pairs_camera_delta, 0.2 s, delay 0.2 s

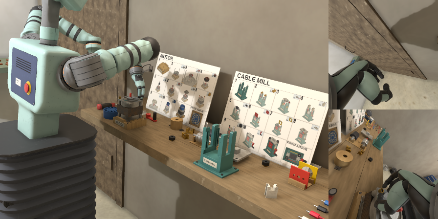R -109 -45 1667, -6 95 32, 23 32 -92, 8, tips 14 24 90, 15 54 91, 5 36 62. L -364 -193 1975, -6 95 31, 13 32 -94, 9, tips 15 -24 91, 14 -55 92, 5 -36 62. Base. Camera 612, 6 -95 -32

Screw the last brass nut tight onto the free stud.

R: position x=+1 y=+2 z=-1 rotation rx=+1.3 ry=-23.9 rz=-7.9 grip=+1 thumb thumb_x=+0 thumb_y=+0 thumb_z=+0 index index_x=+0 index_y=+1 index_z=+0 middle middle_x=+0 middle_y=+0 middle_z=+0 | L: position x=+0 y=+0 z=+0 grip=+1 thumb thumb_x=+0 thumb_y=+0 thumb_z=+0 index index_x=+0 index_y=+0 index_z=+0 middle middle_x=+0 middle_y=+0 middle_z=+0
